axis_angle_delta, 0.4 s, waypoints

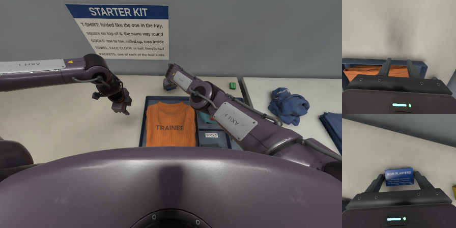R 694 4 18, 35 12 -93, 32 -95 0, 88. L 425 237 150, 8 1 -100, 100 -3 8, 44. Base. Head 0 63. Camera 120 2 693, 45 0 -89, 0 -100 0

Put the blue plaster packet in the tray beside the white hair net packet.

right position: 0.0 -0.1 0.0; rotation: -0.62 0.75 -0.25 0.1; gripper: 8.2
left position: 0.0 0.0 0.0; rotation: 0.98 -0.16 -0.07 0.1
base: 0.0 0.0 0.0
head: 0.1 0.0
